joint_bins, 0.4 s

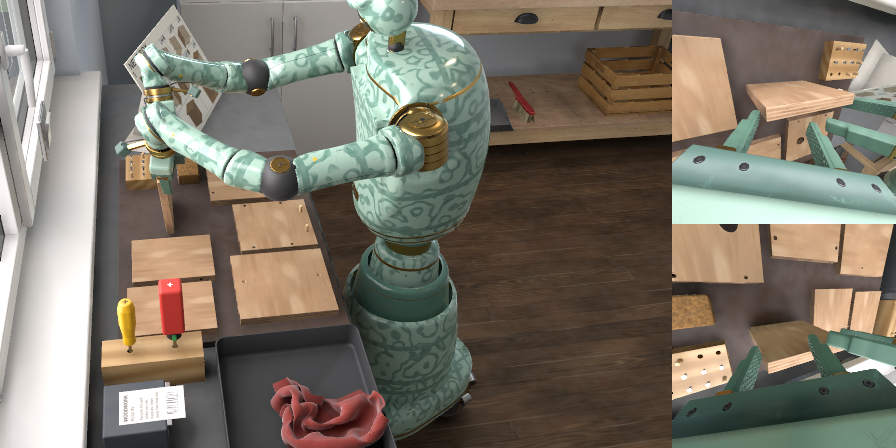R joints 78 8 -36 58 115 -133 -106, 610 -64 172, -9 43 -90, -20 88 44, 65. L joints 91 14 -70 58 128 -106 64, 609 42 172, -8 -42 -90, -17 -89 43, 65. Torso joints 276. Base. Camera 587 1637 1215, -18 -78 -59, -98 19 6

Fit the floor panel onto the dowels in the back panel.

123 132 126 141 132 128 135 149 125 134 127 142 127 131 134 149 128 128 128 128
